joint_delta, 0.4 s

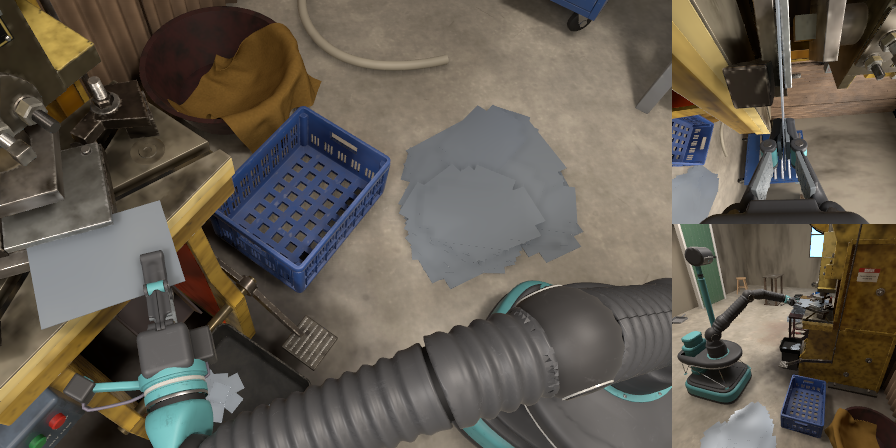R joints -53 48 61 89 -91 21, 670 431 745, 80 -60 1, -3 -2 100, 1. Torso joints 122. Camera 375 524 1332, 24 -40 -89, -81 -58 4

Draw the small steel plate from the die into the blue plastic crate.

R489527453505472478499
